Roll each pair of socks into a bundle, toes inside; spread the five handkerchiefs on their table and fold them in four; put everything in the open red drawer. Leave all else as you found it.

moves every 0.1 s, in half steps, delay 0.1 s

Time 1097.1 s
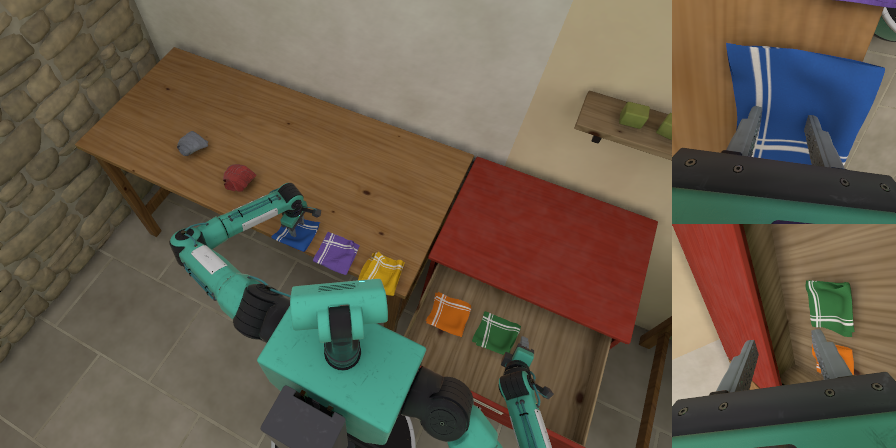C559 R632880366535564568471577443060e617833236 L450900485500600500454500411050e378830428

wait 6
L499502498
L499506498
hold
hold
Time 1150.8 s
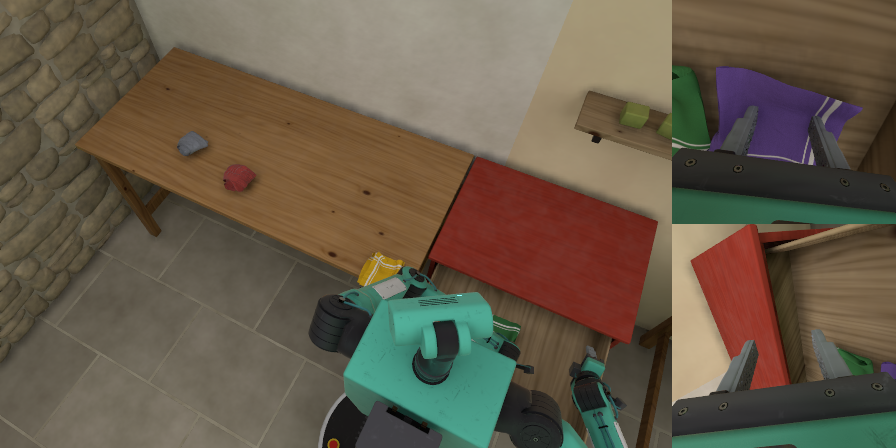C559 R679880359535564568471577443060e664833229 L621942362500600500454500411056e546858408

hold
hold
hold
L497484499
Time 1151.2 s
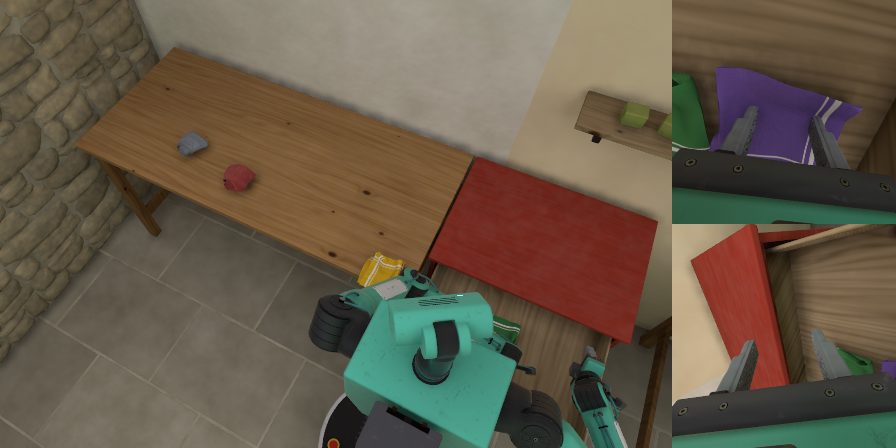C559 R679880359535564568471577443060e664833229 L622942361500600500454500411056e546859407

L496464500
L494452501
L492454502498500501489
L481472507489500505500
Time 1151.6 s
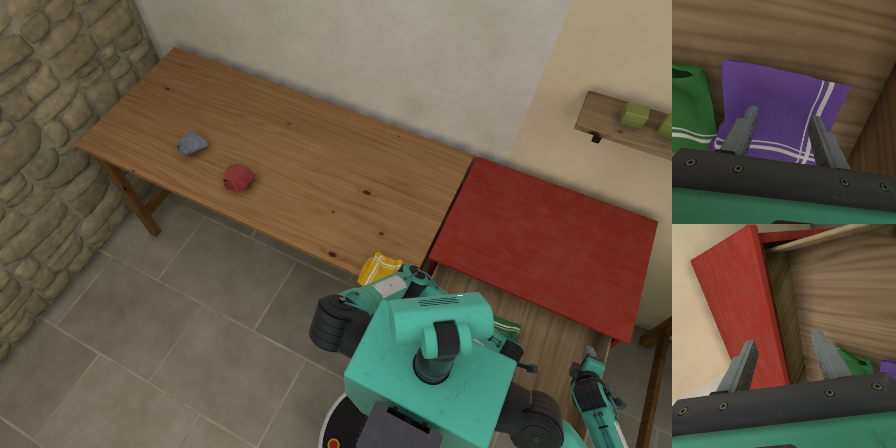C559 R679880359535564568471577443060e664833229 L622935361500600500454500411056e546857409

L467490515482500509487e473498527
L458498519479500511500e465500529
L458498519477500512489e464504525
L460498518477500512500
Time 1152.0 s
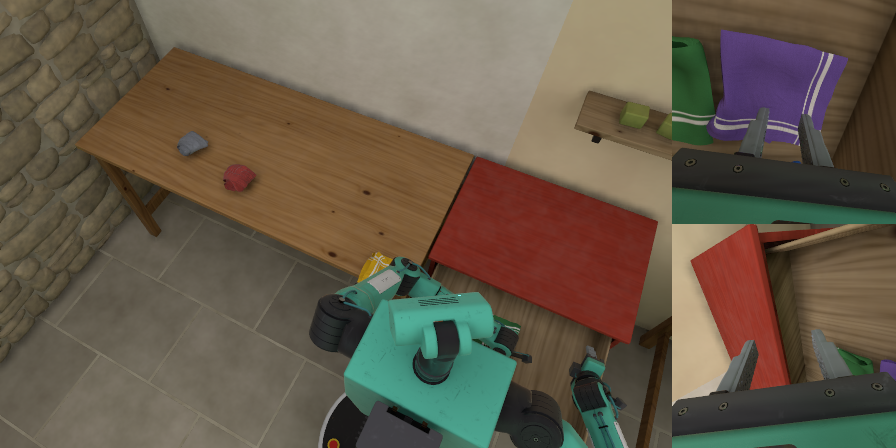C559 R679880359535564568471577443060e664833229 L615933364493599487455485412024e540856415

L460498518477500512489
L460498518477500512500
L460498518477500512489
L460496518477500512500
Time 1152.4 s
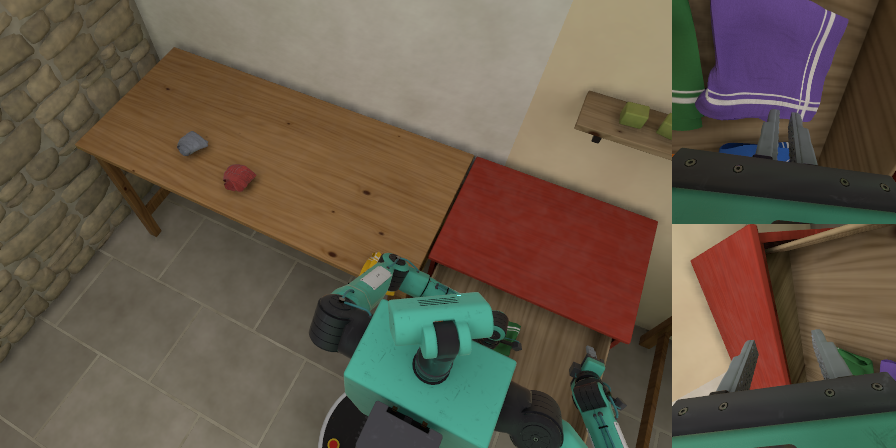C559 R679880359535564568471577443060e664833229 L606933368485594469457466416001e532858420

L462496517479500511500
L474498511488500506500
L490498503
hold
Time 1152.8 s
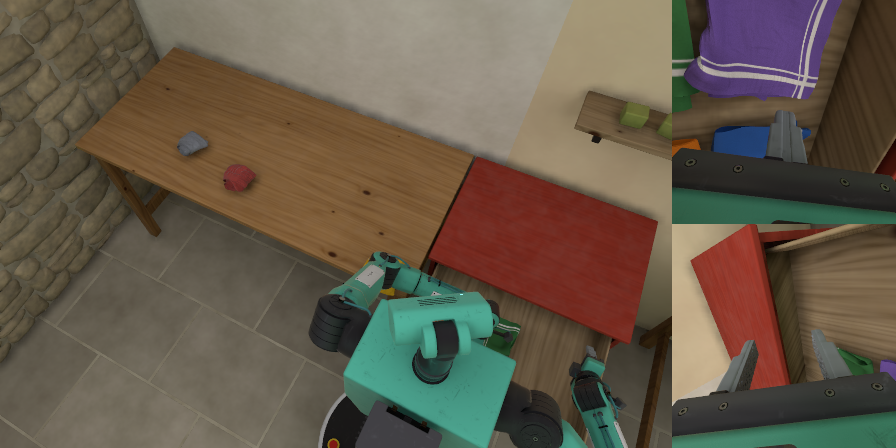C559 R679880359535564568471577443060e664833229 L600932371479588458460453421000e526859422

hold
L498512501503500505500
L496526502505500509500
L496532500505500509500
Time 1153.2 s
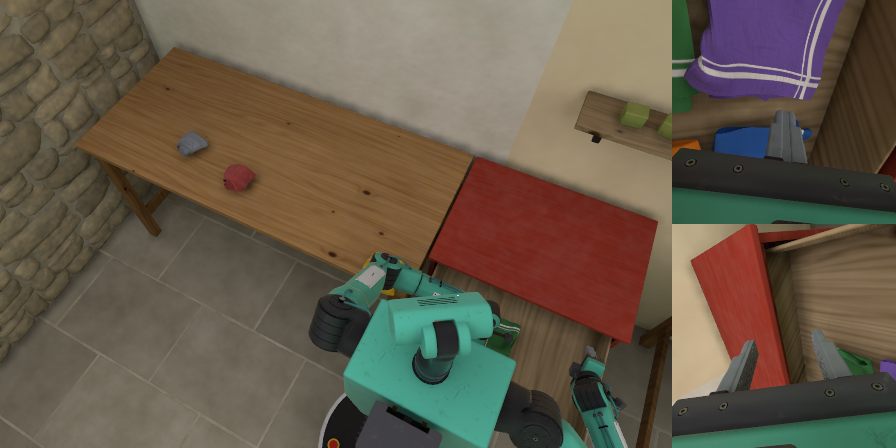C559 R679880359535564568471577443060e664833229 L600934372477588459461453421000e527859421

L497530499505500509500
L497522499
L497514499503500501500
L498510501
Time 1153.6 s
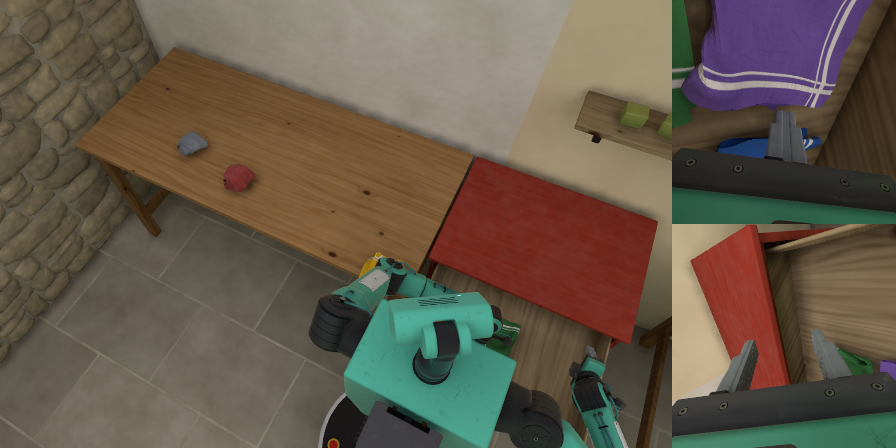C559 R679880359535564568471577443060e664833229 L599940372472588461464453420000e530861417

L500510500
hold
hold
hold
L491502496
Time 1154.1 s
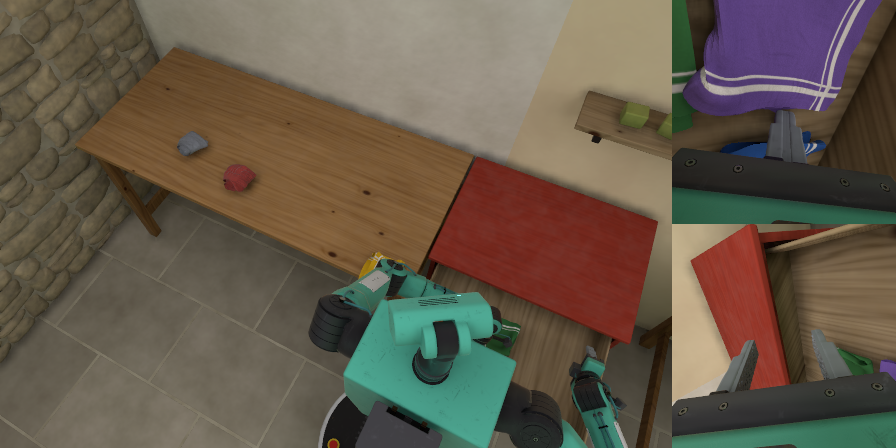C559 R679880359535564568471577443060e664833229 L600942372472588462464453419000e531861417

L487502493e497498504
L487500491
L485500492
L485502492
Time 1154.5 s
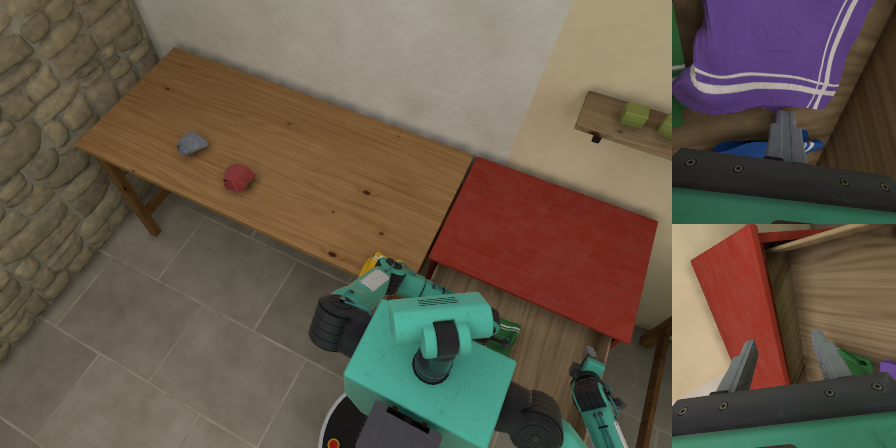C559 R679880359535564568471577443060e664833229 L598942370473588462464454419000e530861417

L487502491
hold
hold
hold
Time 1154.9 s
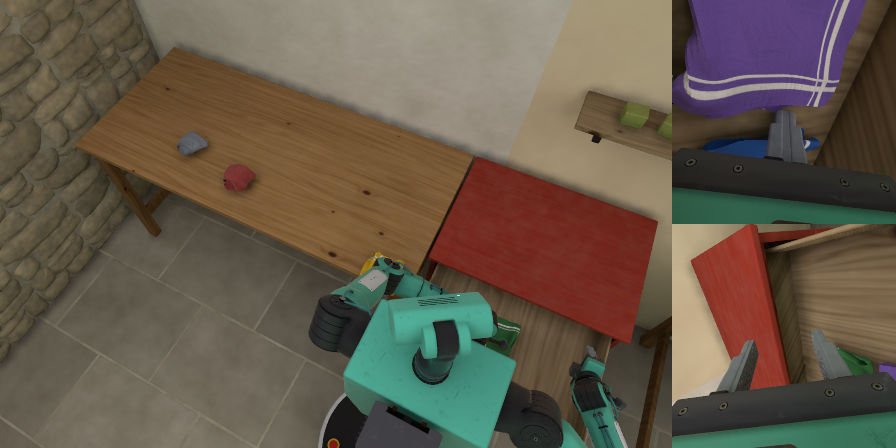C559 R679880359535564568471577443060e664833229 L596942369473588462464454419000e528861418

R472510498493498513500
R445520499485496523500
R436526499482496527500e546476533
R438528498481494530500
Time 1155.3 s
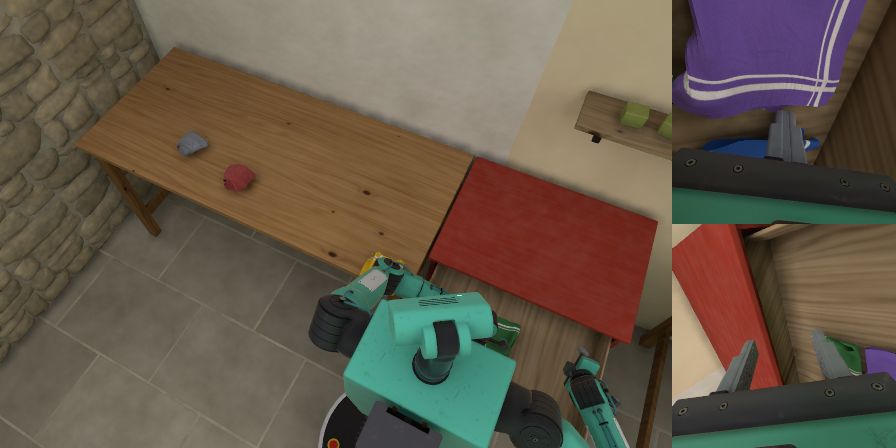C559 R671883359526572564464569437060e668831232 L596942369473588462464454419000e528861418

R440528497481494530500
R442530496481496530500
R445530497483496529500
R449530497483494529500
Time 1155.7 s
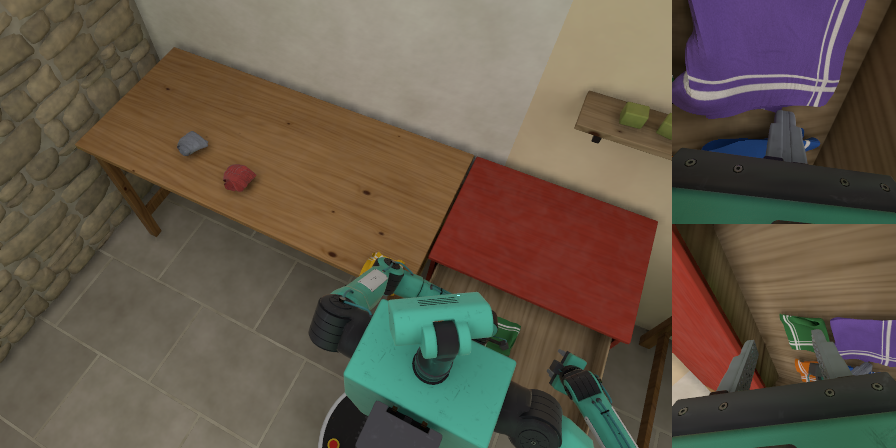C559 R659890358506584554453550427060e676828239 L596942369473588462464454419000e528862418

R451532496481494530500
R453534495483494529500e512518528
R453534497489494526500e502524521
R456536498491492522500
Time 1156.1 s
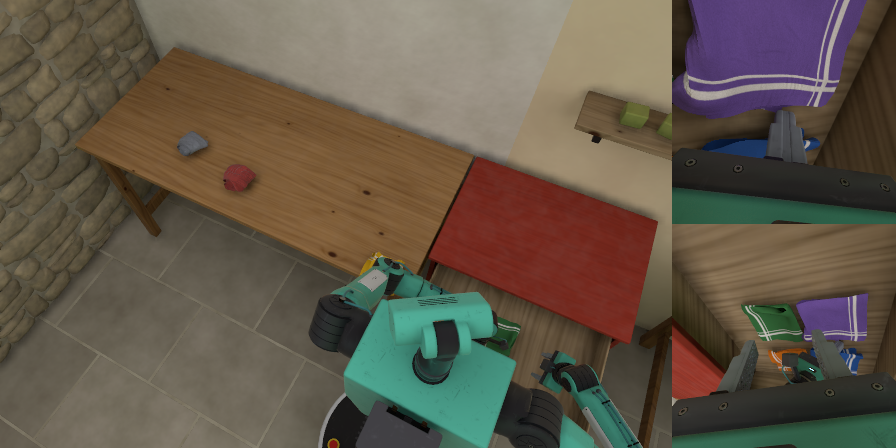C559 R649898358485589542447529420060e679831246 L596942369473588462464454419000e528862418

R458538497494492519500
R461542498494492519500
R462544497494492519500
R464546496493492517500
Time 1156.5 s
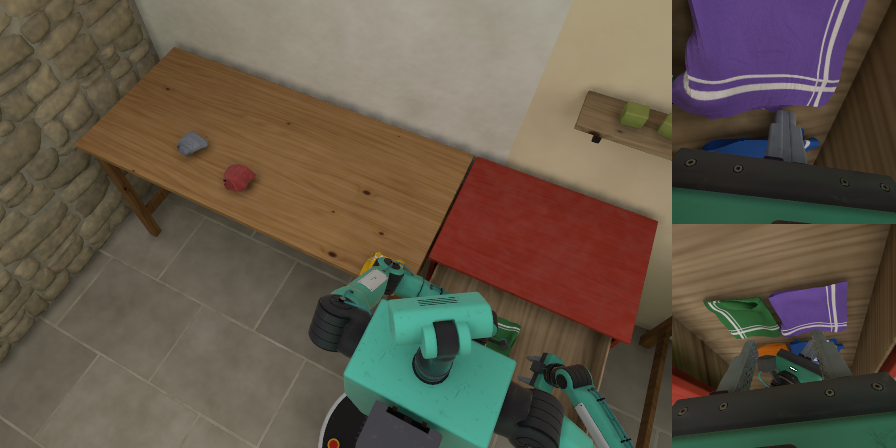C559 R640907358469588536449517416060e677838248 L596942369473588462464454419000e528862418

R467546497493492517500
R470544498494492519500
R474542498494494519500
R479542499493494517500
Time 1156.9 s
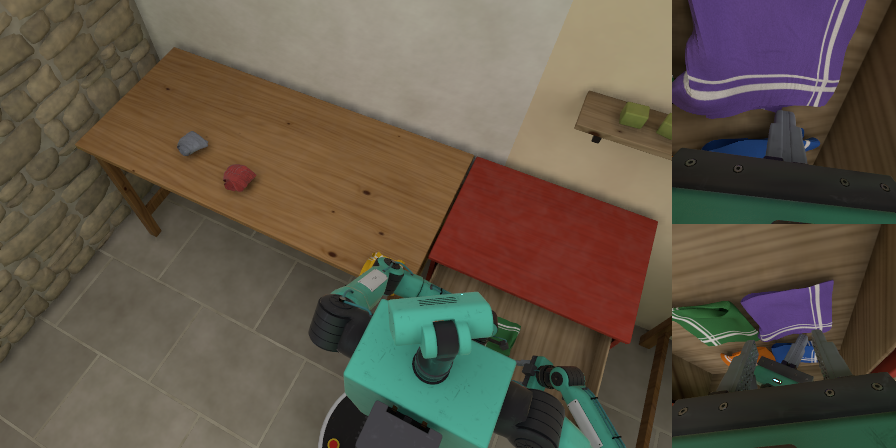C559 R633918357455584530452506412060e673847251 L596942369473588462464454419000e528862418

R484540499495496512500
R488540499
R490540498
R491538500
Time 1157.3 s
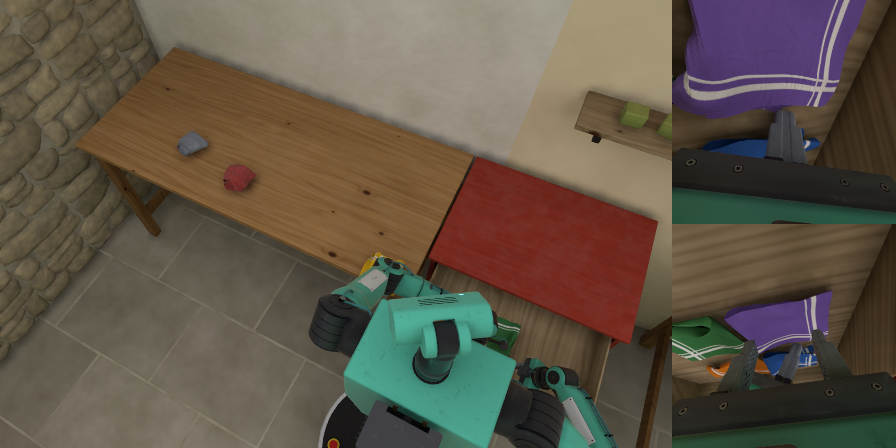C559 R630927357449582526454500411060e670853254 L596942369473588462464454419000e528862418

R494536501
R496534500
R498520501
R498504501
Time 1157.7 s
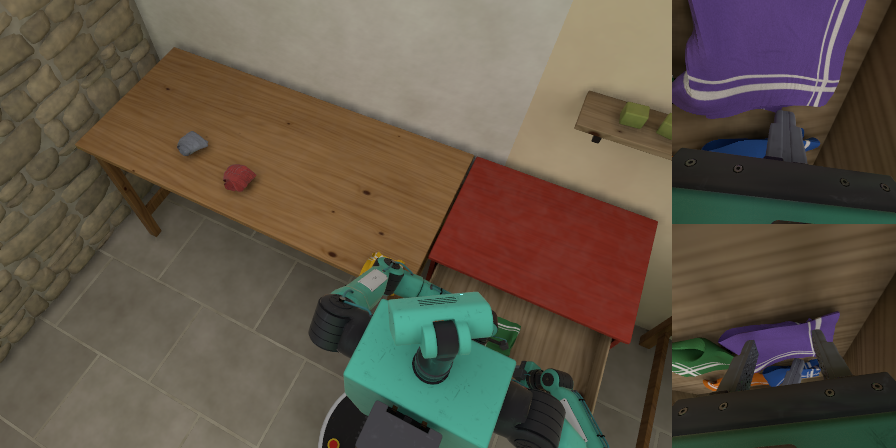C559 R629935357449582526454500411060e667858256 L596942369473588462464454419000e528862418

hold
hold
R493502504
R486506507
R481508512
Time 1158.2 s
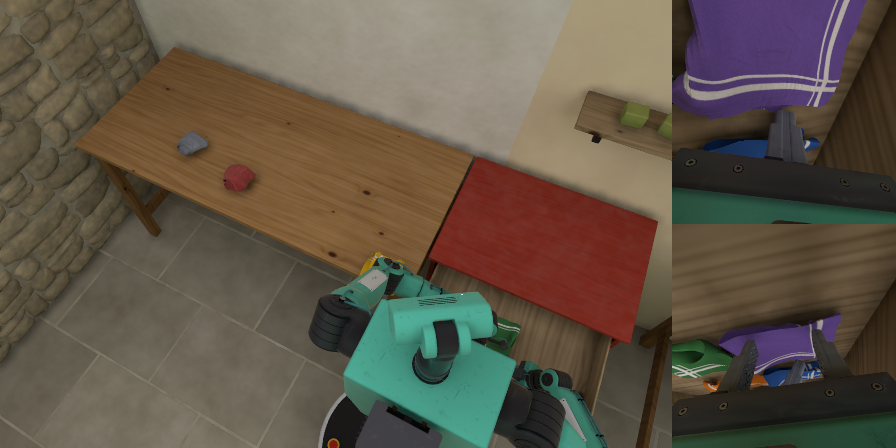C559 R629936358449582526454500411060e666859256 L596942369473588462464454419000e528862418

R483508511
R489508505
R496508500
R497508499
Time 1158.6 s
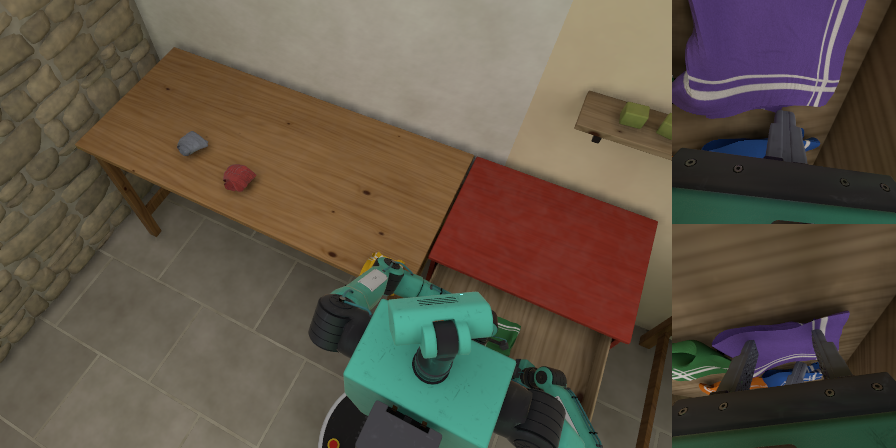C559 R626938360449582526454500411060e664862258 L596942369473588462464454419000e528862418

R497508499
hold
hold
hold
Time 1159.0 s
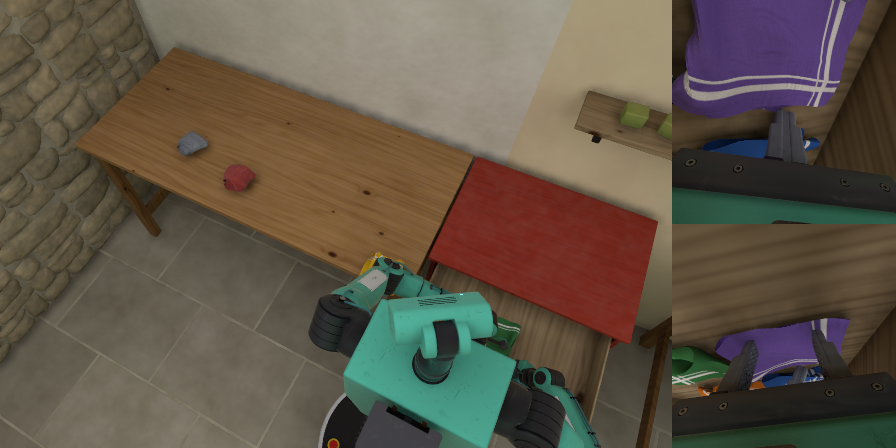C559 R626940360449582526454500411060e663863258 L596942369473588462464454419000e528862418

R499502498
R499504498
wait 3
L494500492
L491500487
L492502484
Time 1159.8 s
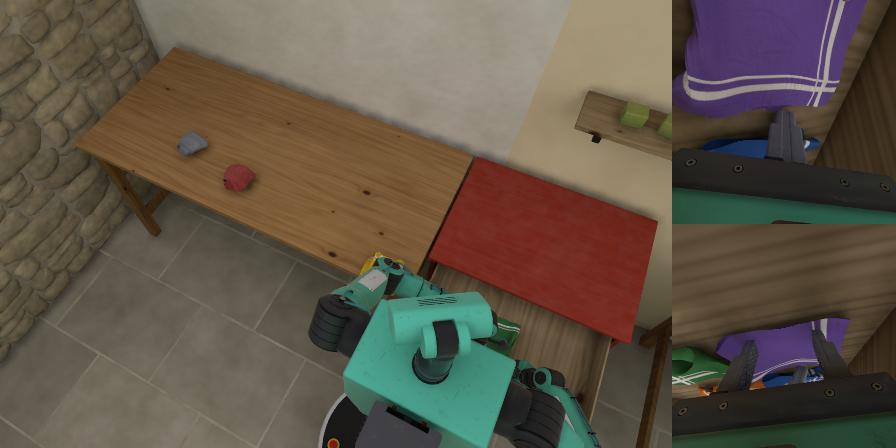C559 R626940360449582526454500411060e663863258 L596942369473588462464454419000e528862418

L493502486
L493500486
L492500484
L492502484
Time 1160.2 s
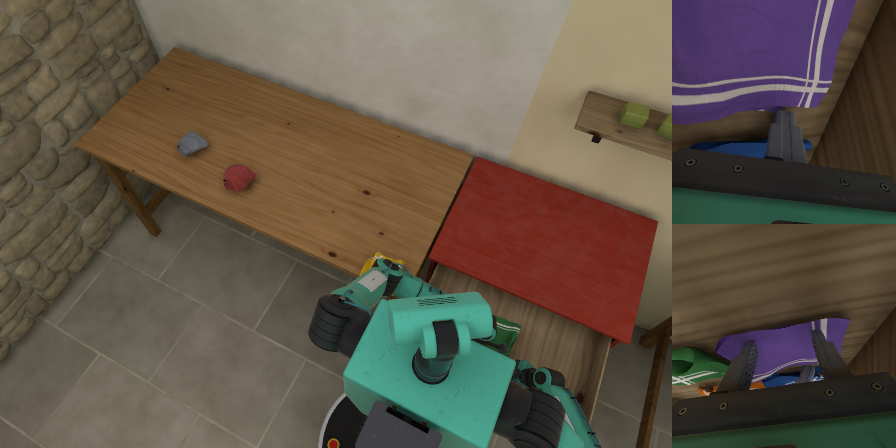C559 R626940360449582526454500411060e663863258 L595942366473588462464454419000e528862417

L493502486
hold
hold
hold
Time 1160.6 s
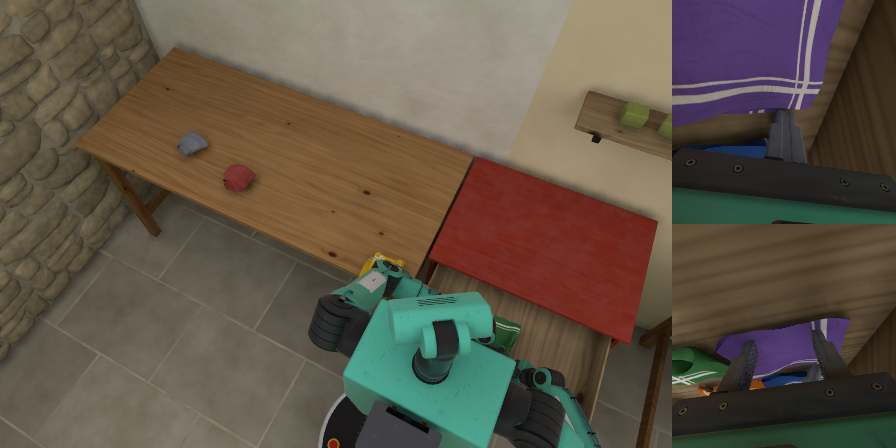C559 R626940360449582526454500411060e663862258 L594942363473588462464454419000e527863417

L495500494
L492500488
L493502486
L493502486
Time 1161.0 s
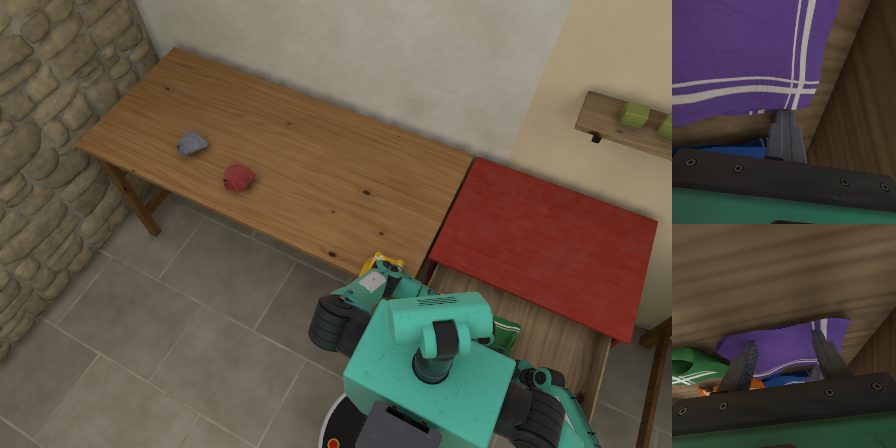C559 R626940360449582526454500411060e663863258 L593942362472588462464454419000e527863416

L491500487
L491500487
L491502487
L491502487
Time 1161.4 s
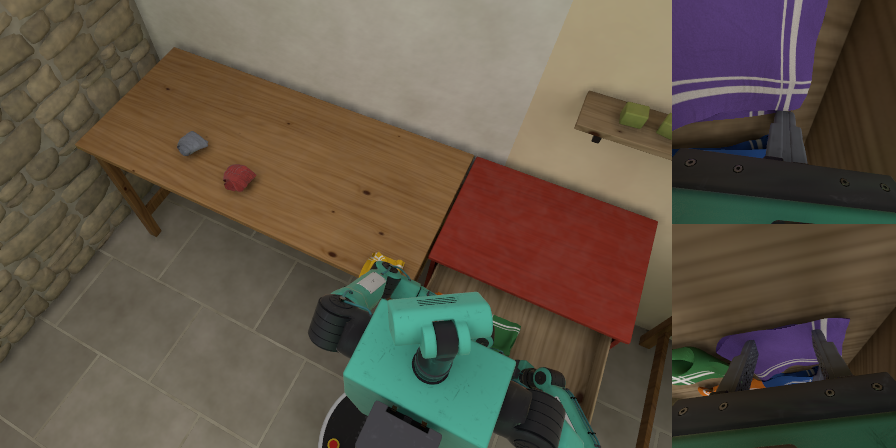C559 R626940360449582526454500411060e663863258 L592942359473588462464454419000e526864416

hold
L495500496
hold
hold
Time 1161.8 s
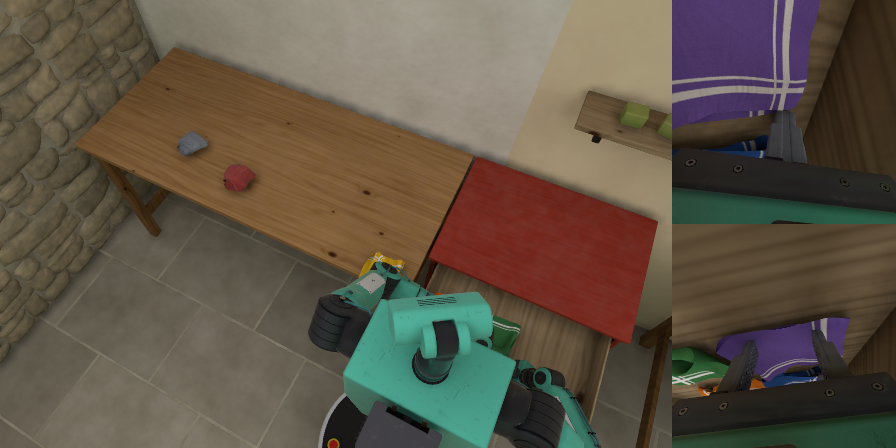C559 R626940360449582526454500411060e663863258 L591942358473588462464454419000e526865416

hold
L496488502
L494476505
L495468507
L495468507500502500510
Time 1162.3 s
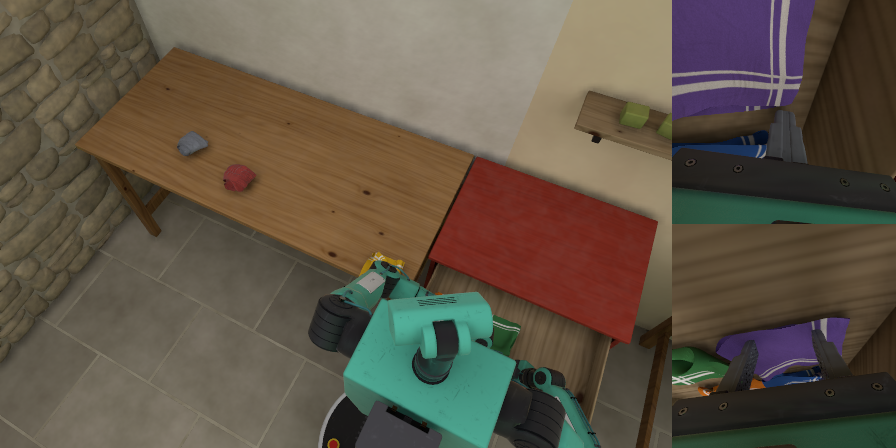C559 R626940360448582526454500411060e663863258 L591939358472588462464454419000e525864417

L497462517503502496500e497478524
L501458529505500493520e492472533
L501458533504500491500
L503458532504500491510
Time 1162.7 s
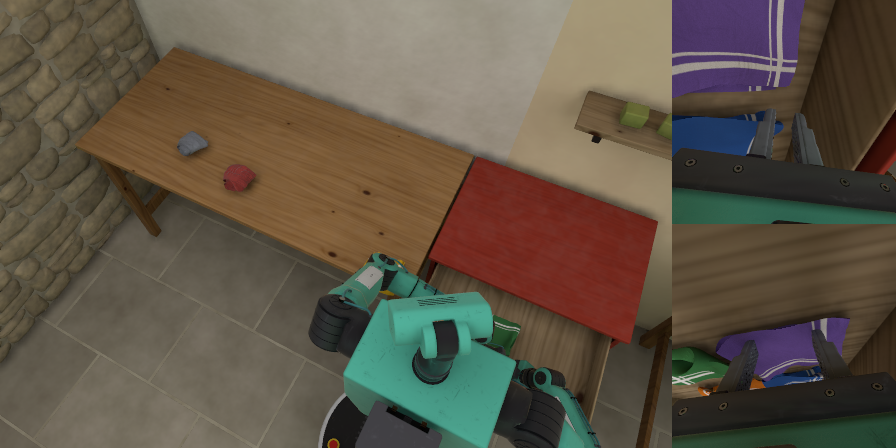C559 R626940360448582526454500411060e663863258 L591931362475590464462456419020e524860422

L503456532506500490500
L503456532506500490510
L501456533504500491500
L501460529504502491500
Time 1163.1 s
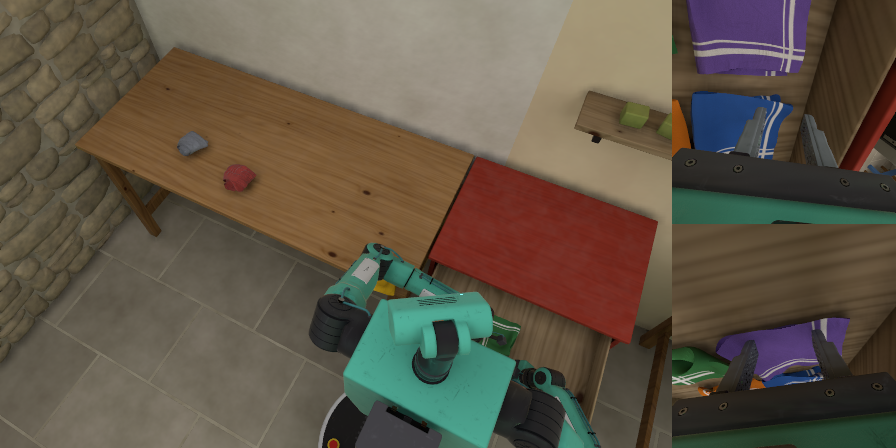C559 R626940360449582526454500411060e663863258 L592922370481593467459463417040e520855428

L500474518
hold
hold
hold
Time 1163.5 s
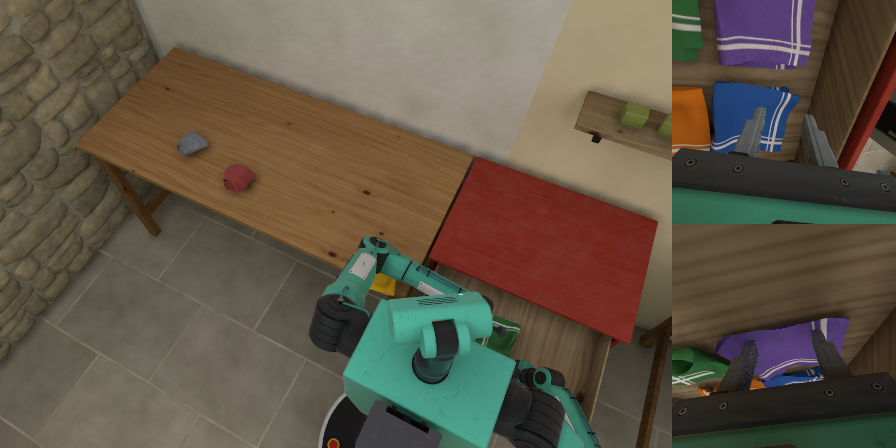C559 R626940360449582526454500411060e663863258 L592917374485594469457466416040e518851432

hold
hold
L499500498
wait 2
L497500499
hold
R498504501
R496504502
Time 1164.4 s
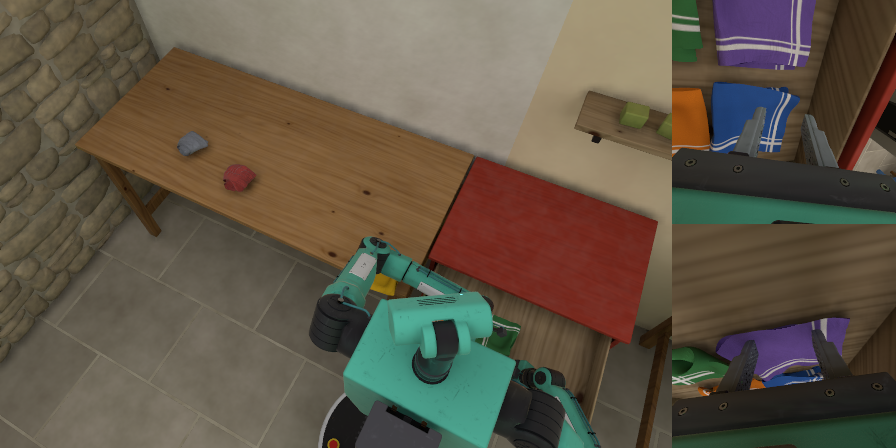C559 R626940360449582526454500411060e663863258 L592917374485594469457466417040e518852431

R493504504
R489504505
R488504506
R488504506
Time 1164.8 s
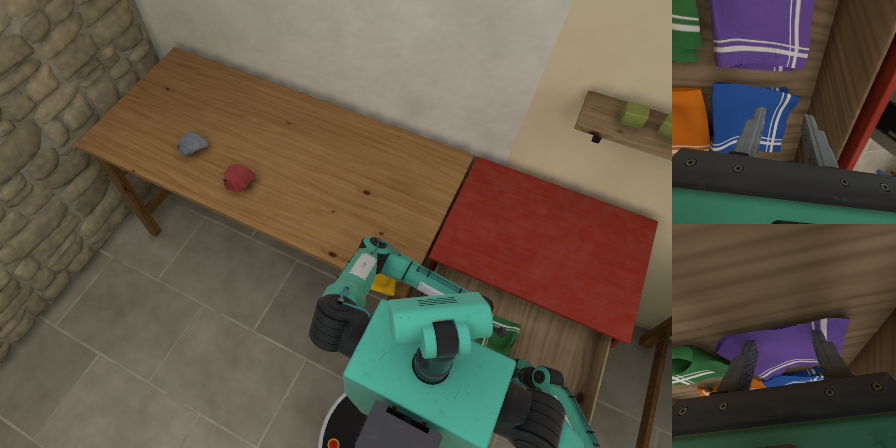C559 R625940361449582526454500411060e663863259 L592917374485594469457466417040e518852431

R488504504
R490504503
R494504501
hold
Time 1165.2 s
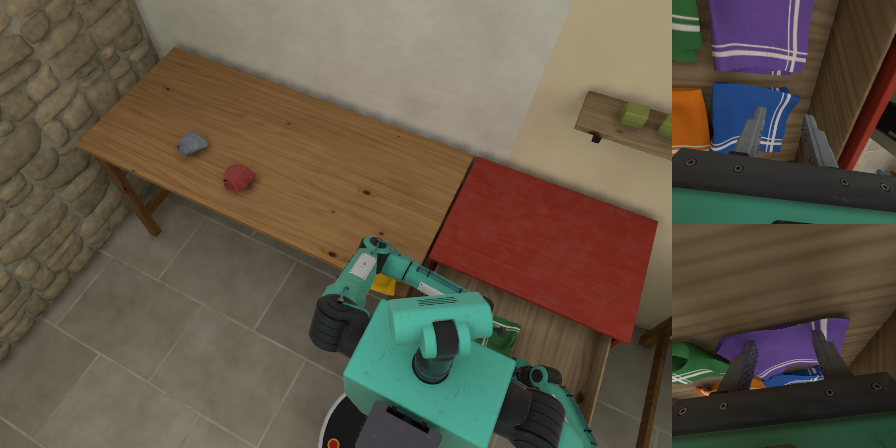C559 R624940361449582526454500411060e662864259 L592917374485594469457466417040e518852431

hold
R497482499 L501460515507500496500
R501458497 L504424529514500493500
R503444496 L500412536518500491500
R508442494501500497500 L494418537518500491500e495446534
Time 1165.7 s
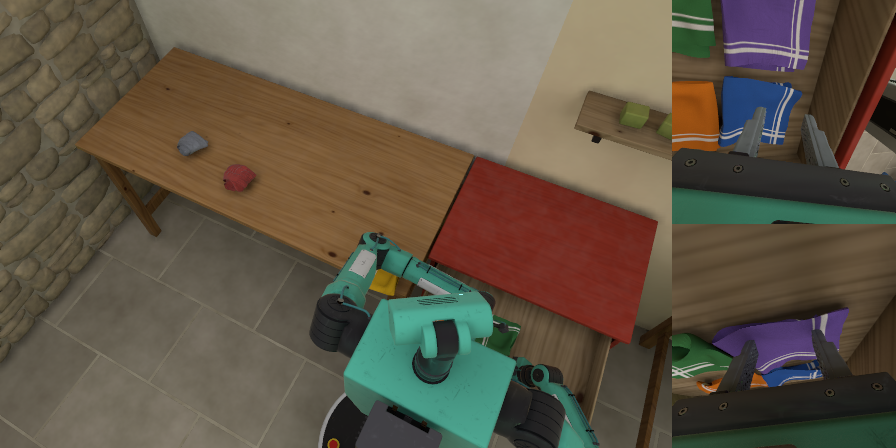C559 R624936361449582526454500411060e664862259 L593909377487596474456471415040e518847435

R513440495503502492500 L490426541516500492500e490446534
R520436494502504486503 L488436542516500492500
R528430493502504481500 L485450541516500492500
R533424490502504481500 L483462542516500492500
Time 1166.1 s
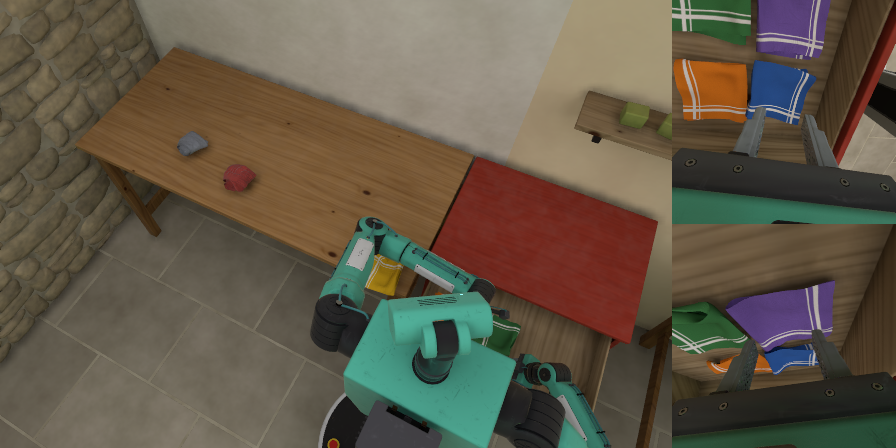C559 R627922360454584528453504412063e669855255 L592893386494599487455485412040e516836442

R537422490503504483500 L479474547520500490500
R542424490503504483504 L475482553525500487500
R545424491502504481500 L466488560527500486500
R545428491502504481500 L458488567527500486500
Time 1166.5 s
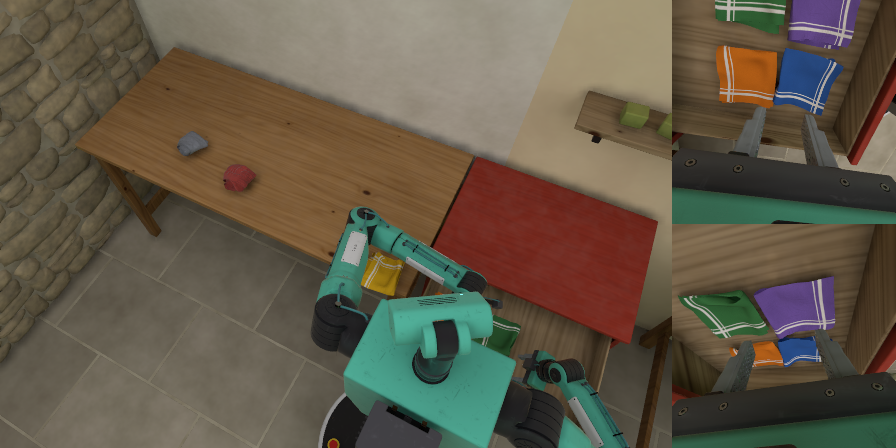C559 R636906358467589531451512414067e677843252 L588886396502600502454502411040e509830446

R543436492502506481500 L451488570527500486500
R543444492502506481503 L447488572527498486500
R538456492502504481500 L442490570527498486500
R532468493503504483500 L441490569527500486500e411474505
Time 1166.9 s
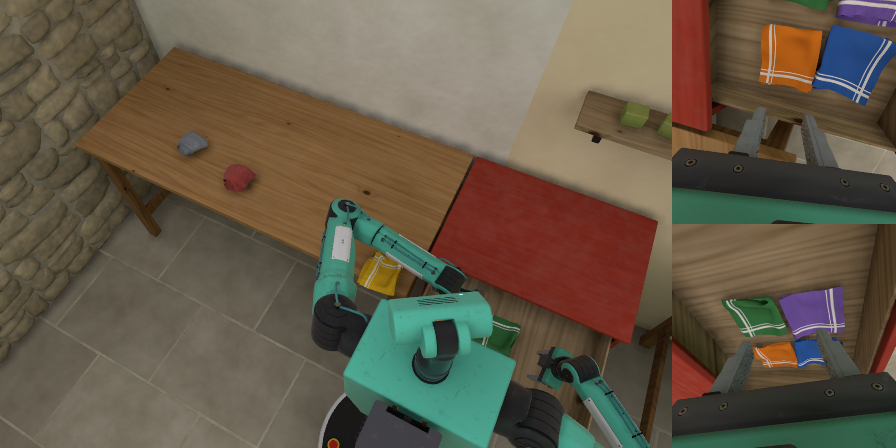C559 R646892356482593533450520416070e683828250 L578884412512597522456525414040e493824450

R526478493502502486500 L440490567527500486500e410476499
R522484495498500492504 L440490562527500486500e413478493
R522488495497500495500 L441494552527500486500
R522488495496500493500 L446494543527500486500
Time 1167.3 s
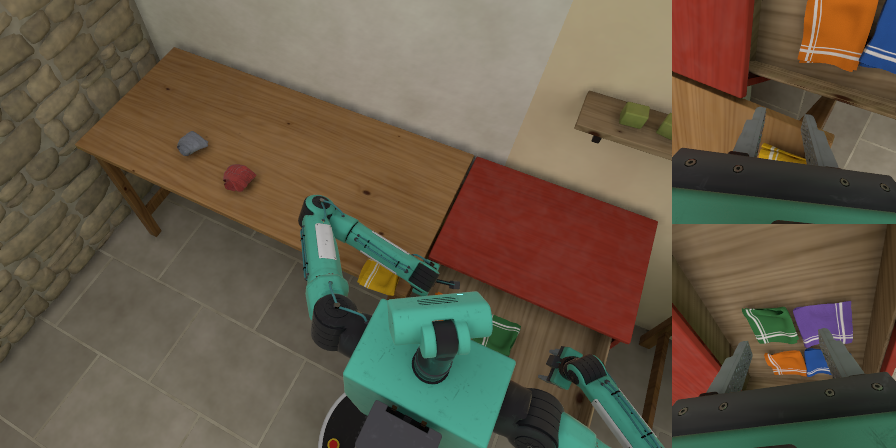C559 R652886355491594533451525417074e686819250 L565882426521589541460546421040e473819450

R520490494496500493500 L446494534527500486500
R520490494497500495504 L446496530525500487500
R520490494496500493500 L446498526525498487500
R520490494496500493500 L446498521527498486500
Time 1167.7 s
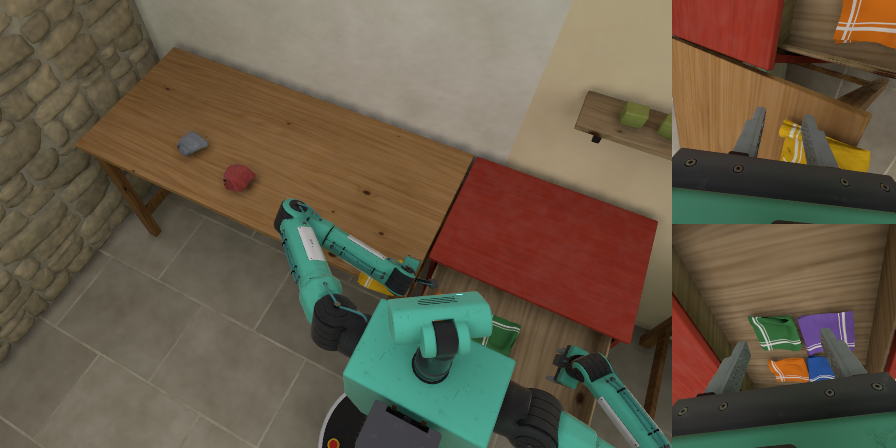C559 R657885355495595532452525416078e688813251 L554881434529578555464563431040e456818445

R520492494497500495500 L444500518527500486500
R518492495497500495504 L444502513524500485500e437496465
R516492496496500493500 L448502509524498485500e445500467
R516492496498500492500 L455502505527500486500
